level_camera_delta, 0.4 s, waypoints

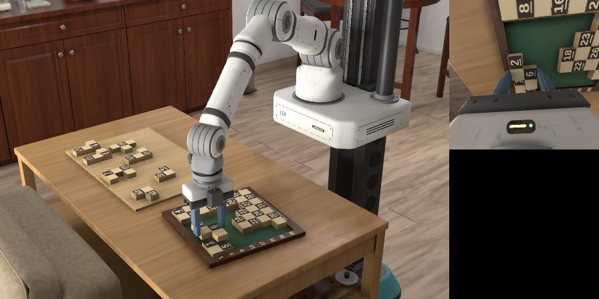R -49 787 1229, 0 100 0, 87 0 49, 55. Base. Camera 835, -1 43 90, 100 2 0

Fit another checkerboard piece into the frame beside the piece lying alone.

R500503500500501500491 B500500500
